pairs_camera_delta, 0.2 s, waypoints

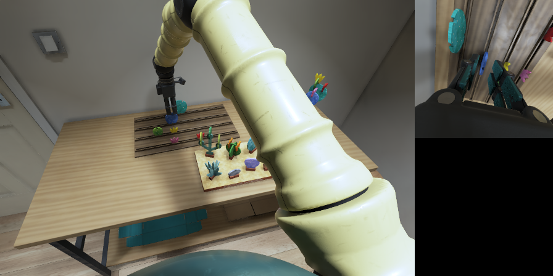R -175 -142 974, 0 70 71, 25 69 -68, 31. Base. Camera 700, 0 -70 -71

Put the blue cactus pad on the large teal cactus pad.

position x=-5 y=+28 z=+28 | base forward=+0 left=+0 turn_left=+0.0
